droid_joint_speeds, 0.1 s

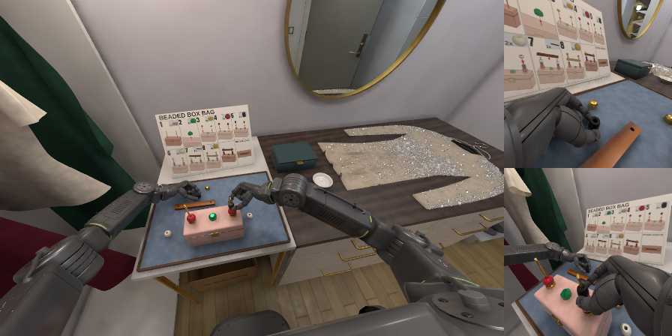R joints 29 41 -46 122 57 -47 59, 436 -5 1006, -22 75 -63, 96 27 -2, 9, tips 13 24 104, 13 53 105, 6 38 53, -9 36 47, -18 36 42. L joints 51 30 -64 44 131 -49 -29, 606 143 863, -26 -73 -63, -94 34 0, 10, tips 12 -22 105, 13 -52 106, 6 -37 63, -8 -34 56, -18 -33 50. Torso joints 790. Base. Camera 134 -14 1463, 70 -12 -71, -17 -98 0

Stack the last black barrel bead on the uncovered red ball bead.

[-0.01, -0.01, -0.01, -0.01, -0.01, 0.02, -0.01, 0.87, 0.000, -0.010, 0.000, -0.001, 0.010, 0.001, 0.000, 0.000, 0.000, 0.000, 0.000, 0.000, 0.000, 0.000, 0.000, 0.00, 0.00, 0.00, 0.00, 0.00, 0.00, 0.00, 1.00, 0.005, -0.043, -0.015, 0.006, 0.030, -0.013, 0.000, 0.000, -0.010, 0.000, 0.000, -0.010, 0.000, 0.000, 0.000, 0.000, 0.000, 0.000, 0.00]
